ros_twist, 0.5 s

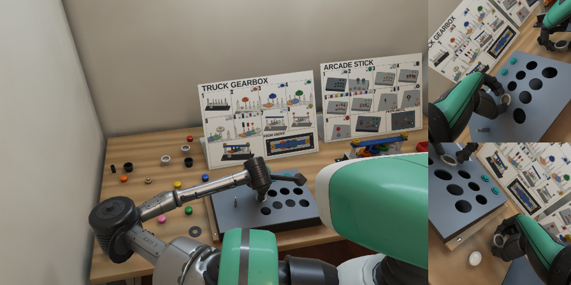R 522 -54 22, 0 0 -100, 79 61 0, 25, tips 15 26 125, 24 66 125, 6 66 125, -10 40 66, -21 39 60. L 467 167 73, 4 0 -100, -100 6 -4, 22, tips 16 -29 124, 23 -66 125, 6 -66 125, -10 -40 65, -21 -39 59. Base. Camera -183 212 789, 77 11 -63, 12 -99 -2

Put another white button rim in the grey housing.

right_twist: {linear: {x: 0.000, y: 0.000, z: 0.001}, angular: {x: 0.00, y: 0.00, z: 0.00}}
right_gripper: {position: 0.006}
right_thumb: {thumb_x: 0.006, thumb_y: 0.056, thumb_z: -0.020}
right_index: {index_x: -0.002, index_y: -0.035, index_z: -0.007}
right_middle: {middle_x: 0.000, middle_y: -0.032, middle_z: -0.010}
right_ring: {ring_x: 0.000, ring_y: 0.000, ring_z: -0.010}
right_little: {little_x: 0.001, little_y: 0.002, little_z: -0.009}
left_twist: {linear: {x: 0.000, y: 0.000, z: -0.014}, angular: {x: 0.00, y: 0.00, z: 0.00}}
left_gripper: {position: 0.006}
left_thumb: {thumb_x: 0.001, thumb_y: -0.032, thumb_z: -0.009}
left_index: {index_x: -0.001, index_y: 0.016, index_z: -0.004}
left_middle: {middle_x: 0.000, middle_y: 0.016, middle_z: -0.006}
left_ring: {ring_x: 0.000, ring_y: 0.000, ring_z: -0.005}
left_little: {little_x: -0.002, little_y: 0.000, little_z: -0.003}
cmd_vel: {linear: {x: 0.000, y: 0.000}, angular: {z: 0.000}}
